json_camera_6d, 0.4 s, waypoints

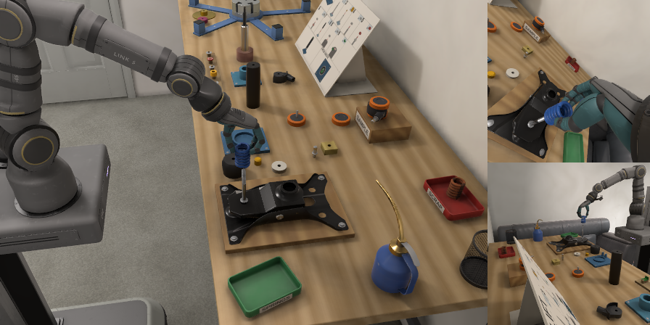R -1 -32 985, 1 77 64, 100 -4 3, 28, tips 13 17 105, 20 57 105, 5 57 105. Base. Camera 817, -1 -77 -64
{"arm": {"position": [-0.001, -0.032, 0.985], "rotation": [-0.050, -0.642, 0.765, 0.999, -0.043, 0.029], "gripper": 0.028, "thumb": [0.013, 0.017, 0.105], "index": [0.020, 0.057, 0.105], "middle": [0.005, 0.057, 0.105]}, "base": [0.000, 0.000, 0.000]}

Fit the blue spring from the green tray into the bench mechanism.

{"arm": {"position": [0.002, 0.011, 1.021], "rotation": [-0.049, -0.642, 0.765, 0.999, -0.043, 0.028], "gripper": 0.013, "thumb": [0.014, 0.031, 0.102], "index": [0.019, 0.050, 0.103], "middle": [0.005, 0.050, 0.103]}, "base": [0.000, 0.000, 0.000]}
